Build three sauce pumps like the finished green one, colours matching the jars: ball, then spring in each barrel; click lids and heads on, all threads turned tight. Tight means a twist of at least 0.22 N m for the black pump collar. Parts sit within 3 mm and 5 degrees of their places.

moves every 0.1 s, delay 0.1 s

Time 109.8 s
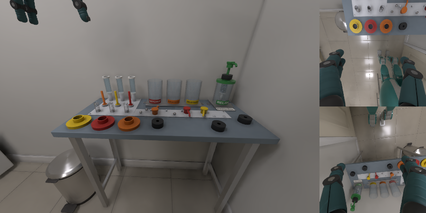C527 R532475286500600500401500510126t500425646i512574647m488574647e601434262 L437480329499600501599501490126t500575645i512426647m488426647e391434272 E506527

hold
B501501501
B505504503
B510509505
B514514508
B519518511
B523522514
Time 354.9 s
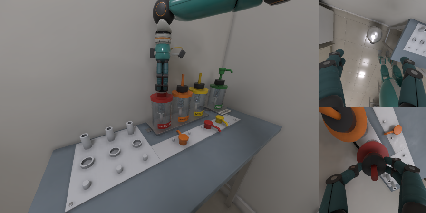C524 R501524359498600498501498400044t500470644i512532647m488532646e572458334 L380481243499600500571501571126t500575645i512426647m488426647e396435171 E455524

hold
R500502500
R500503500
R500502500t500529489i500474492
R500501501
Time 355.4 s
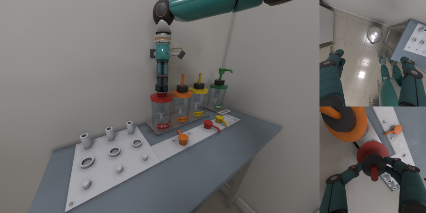C524 R501524359498600498501498400044t500470644i512532647m488532646e572458334 L380481243499600500571501571126t500575645i512426647m488426647e396435171 E455524

R500501502
R500500502
R501498501
R501499500
R501501499
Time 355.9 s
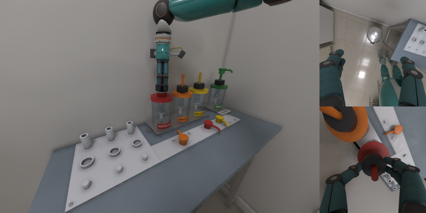C524 R501524360498600498501498400044t500470644i512532647m488532646e572458334 L380481243499600500571501571126t500575645i512426647m488426647e396435171 E455524

R500503499
R500503500
R500503500 L500500500
R500503500
R500503500
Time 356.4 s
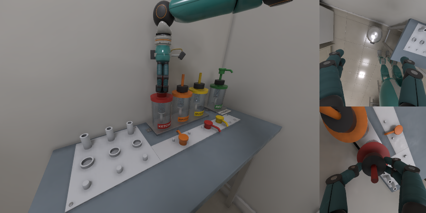C524 R501525359498600498501498400044t500470644i512532647m488532646e572458334 L380481243499600500571501571126t500575645i512426647m488426647e396435171 E455524

R500503500499500500500
R500503500
R500503500499500499500
R501503501
R501503501
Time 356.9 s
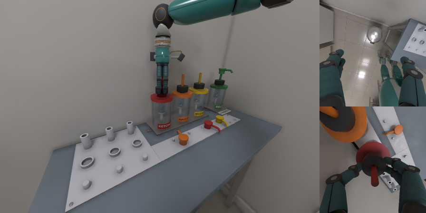C524 R501527359498600497501497400044t500470644i512532647m488532646e571459334 L380481243499600500571501571126t500575645i512426647m488426647e396435171 E455524

R501504500
R501505500501500499500
hold
R501504500501500499500
hold
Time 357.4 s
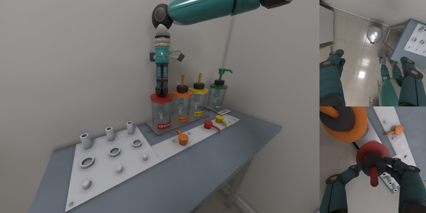C524 R501527360499600499501499400044t500470644i512532646m488532646e571459334 L380481243499600500571501571126t500575645i512426647m488426647e396435171 E455524

R501503501500500499500
R501503501499500499500
R500500500500500500500 L500500501
hold
hold
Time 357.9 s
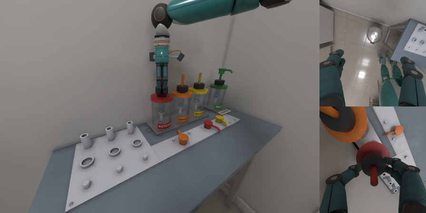C524 R501527359500600499501499400044t500470644i512532646m488531646e571459334 L380481243499600500571501571126t500575645i512426647m488426647e396435171 E455524

hold
hold
R501501501500523500500t500533487i500471491m500471491
R501501501500546500500t500536485i500469489m500469489
R501501500500556499500
R501501500500556499500e501496499
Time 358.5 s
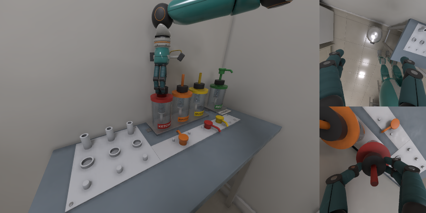C524 R501527359499600499469499405044t500470644i512532646m488531646e571459334 L380481243499600500571501571126t500575645i512426647m488426647e396435171 E455524

R501501500500556499500
R501501499500557499500
R501501499500557499500
R501501499500556499500
R500501499500556499500e501496499
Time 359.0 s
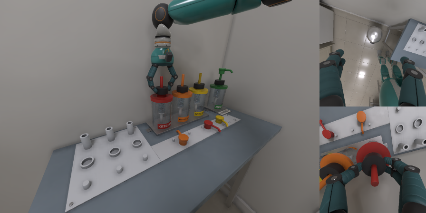C524 R501527359500600499402499478044t500470644i512531646m488531646e571458334 L380481243499600500571501571126t500575645i512426647m488426647e396435171 E455524

R500501499500556499500
R500501499500556499500
R500501499500557499500
R500501499500557499500
R499501499500556499500e497496500
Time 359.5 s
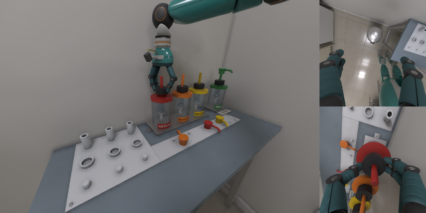C524 R501527358499600499432500573044t500470644i512531646m488531646e571457334 L380481243499600500571501571126t500575645i512426647m488426647e396435171 E455524

R499501499499556499500
R499501500499554499500t500528490i500476493m500476493
R499501500499544499500t500510498i500492499m500491499
R500501500500527499500t500499500i500501500m500501500
R500501500500492500500t500498500i500502500m500502500
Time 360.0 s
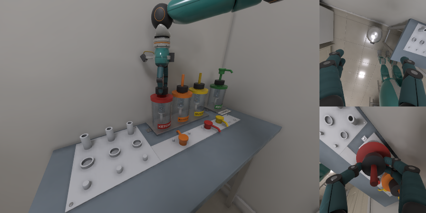C524 R501527358500600499521501598045t500469645i512532646m488531646e570457334 L380482243499600500571501571126t500575645i512426647m488426647e396436171 E455524

R501501500499461501500t500498500i500503500m500503500
R501501500499447501500t500497500i500504500m500504500e501499500
R501500500500445501500t500495500i500504500m500505500
R500499501500444501500m500503500
R501499501500444501500i500501500
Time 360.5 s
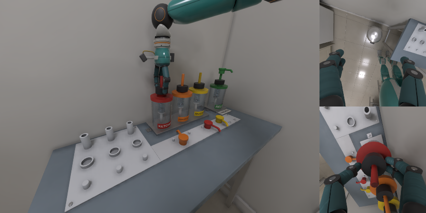C524 R501527358500600499462501592055t500465645i512537646m488536646e571456334 L380481243499600500571501571126t500575645i512426647m488426647e396435171 E455524

R501500501500444500500
R501500501500445500500e499500500
R499500501500444501500
R499500501500444501500t500499501
R500502501500444500500
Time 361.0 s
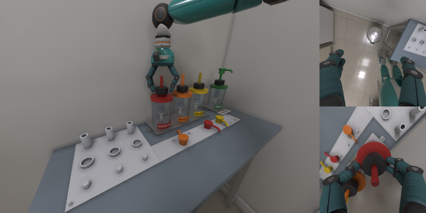C524 R501527359500600499401500515058t500462645i512538646m488538646e571458334 L380481243499600500571501571126t500575645i512426647m488426647e396435171 E455524

R500500502500444501500e500500500
R499500501500444501500
R499499501500444501500
R499501500500444500500
R499500501500444500500
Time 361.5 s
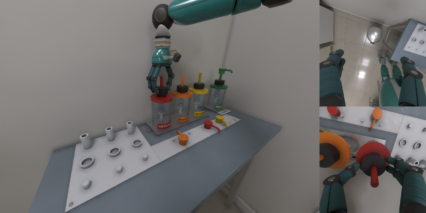C524 R501528359499600499436499423059t500461646i512538646m488538646e571459334 L380481243499600500571501571126t500575645i512426647m488426647e396435171 E455524

R499500500500444501500e499499500
R499500500500444501500
R499500500500444501500
R499501499500444500500t500504500i500496501m500496501
R499500499500444500500t500507500i500494501m500494501
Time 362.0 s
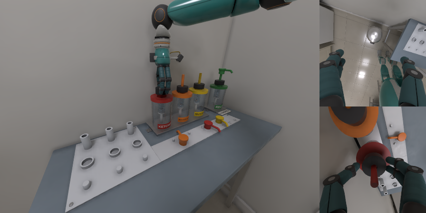C524 R501528359499600499534499406059t500461646i512538646m488538646e571460334 L380482243499600500571501571126t500575645i512426647m488426647e396436171 E455524

R499500499500448501500t500510498i500493499m500493499e500498500
R499500500500468501500t500503500i500497500m500497500
R500499500500487500500t500506499i500494499m500495499
Rt500520494i500483496m500483496
Rt500534486i500472492m500473492
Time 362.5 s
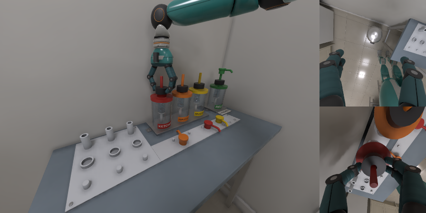C524 R500527359500600499587500450048t500468645i512533647m488533647e570460334 L380481243499600500571501571126t500575645i512426647m488426647e396435171 E455524

R500500501500504500500t500537483i500469490m500470490
R500500501500524500500t500538482i500468489m500468489
R500499501501545500500t500537483
R501499501501554499500
R501499501500555499500
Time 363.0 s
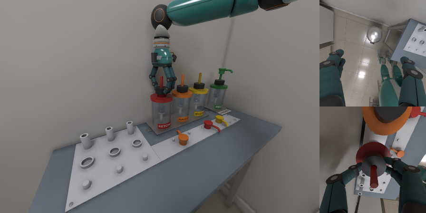C524 R500528359500600499566499425044t500471644i512532646m488532646e571460334 L380481243499600500571501571126t500575645i512426647m488426647e396435171 E455524

R501499500500556499500e501496499
R501499500500556499500
R501499500500556499500
R500499500501557499500
R500499499501557499500e499497500
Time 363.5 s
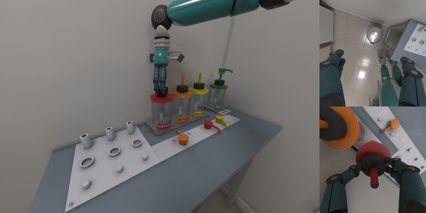C524 R501528359500600498470499405044t500470644i512532646m488531646e571460334 L380481243499600500571501571126t500575645i512426647m488426647e396435171 E455524

R500499499500557499500
R500499499500556499500
R500499499500556499500e499497500
R500499499500557499500
R499499499500557499500
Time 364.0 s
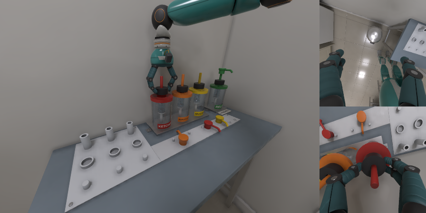C524 R501528359500600498402500478044t500470644i512532646m488531646e571458334 L380481243499600500571501571126t500575645i512426647m488426647e396435171 E455524

R499499499500556498500
R499499499500556498500e498496500
R499500500500556498500
R499500500500556498500
R499499500500557499500
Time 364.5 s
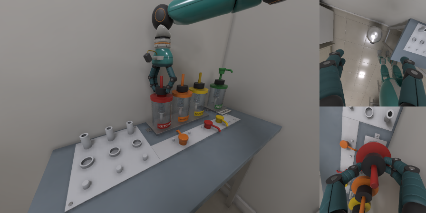C524 R501528358500600498431501573044t500470645i512531646m488531646e571457334 L380481243499600500571501571126t500575645i512426647m488426647e396435171 E455524

R498499500500556499500t500529489i500476493m500476494e497497500
R498499500499554499500t500510498i500492499m500492499
R499499500499546499500t500499500i500501500m500501500
R499500500499508500500t500498500i500502500m500502500
R500500500499469500500t500498500i500503500m500503500
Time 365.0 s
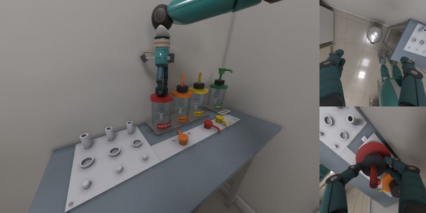C524 R501528358499600499522501598047t500468645i512532647m488532646e570456334 L380481243499600500571501571126t500575645i512426647m488426647e396435171 E455524

R501500500499448500500t500497500i500504500m500503500e499500500
R501500500500444501500t500495500i500504500m500504500
R501500501500444501500m500503500
R502501501500444500500
R500500501500444501500e500500500
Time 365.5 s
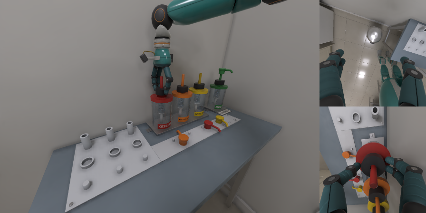C524 R501528359500600498444501583057t500463645i512537647m488537646e570458334 L380482243499600500571501571126t500575645i512426647m488426647e396436171 E455524

R500500500500444501500
R500500500500444501500
R501501501500444500500
R500500501500444501500
R500500501499445501500e499499500
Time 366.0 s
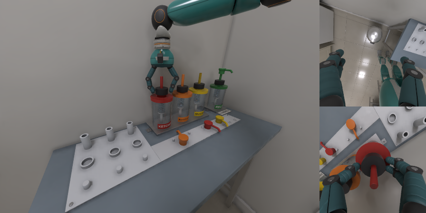C524 R501528359500600499400500494058t500462645i512537646m488537646e571459334 L380482243499600500571501571126t500575645i512426647m488426647e396436171 E455524

R500500501500444501500
R499499501500444501500
R499500500500444500500
R499500500500444501500
R499500500500444501500e500500500
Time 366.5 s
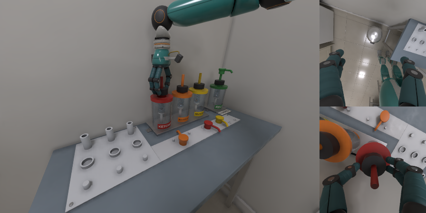C524 R501528359500600499454499411058t500462645i512537646m488537646e570460334 L380482243499600500571501571126t500575645i512426647m488426647e396436171 E455524

R499500500500444501500
R499500500500445501500
R499500500500444501500t500504500i500496500m500496500
R499500499500444501500t500505500i500495500m500490500e500499500
R500500499500448501500i500495500m500495500
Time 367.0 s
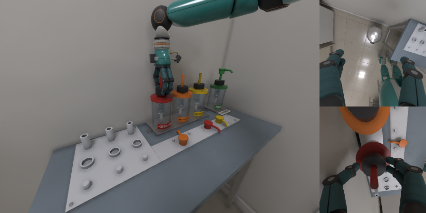C524 R500528359500600499553499415057t500462645i512537647m488537646e571461334 L380482243499600500571501571126t500575645i512426647m488426647e396436171 E455524

R500499500500467500500t500505500i500495500m500501500
R500500501500488500500t500504500i500501500m500502500
R500500501t500505499i500495499m500494499 L500500500
Rt500519495i500482496m500481496
Rt500532487i500471491m500470491
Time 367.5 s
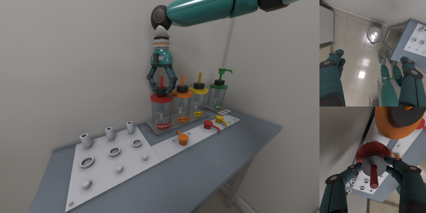C524 R500528359499600499587500451049t500468645i512534647m488534646e570461334 L380481243499600500571501571126t500575645i512426647m488426647e396435171 E455524

Rt500537484i500469490m500468490
R500500501500513500500t500538483i500469490m500468490
R500500501500535499500m500468489
R500500501500550499500
R501500501501555499500e500496500
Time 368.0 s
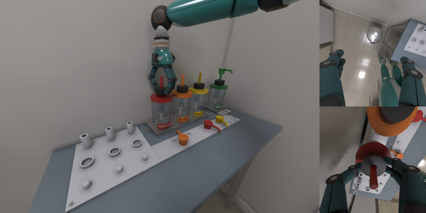C524 R500528359500600498573499432044t500470645i512532646m488531646e570461334 L380481243499600500571501571126t500575645i512426647m488426647e396435171 E455524

R501499501500556499500
R501500501500556499500
R501500501500557499500
R501500500500556499500
R501500500500556499500e500496499
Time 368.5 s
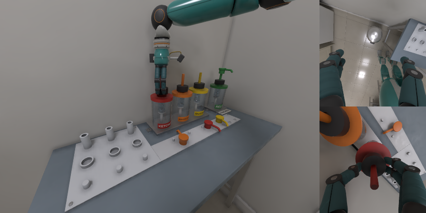C524 R501528359500600499479499402044t500470645i512532646m488531646e571460334 L380481243499600500571501571126t500575645i512426647m488426647e396435171 E455524

R501500500500556499500
R501500500500557499500
R501500499500557499500
R500500499500556499500e499496500
R500500499500556499500
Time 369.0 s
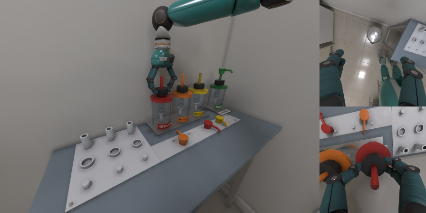C524 R501529359500600498405499468044t500470645i512532646m488531646e571459334 L380482243499600500571501571126t500575645i512426647m488426647e396436171 E455524

R500500499500556499500
R500500499500556499500
R499500499499557499500
R499500499499557499500e497496500
R499500499499557498500
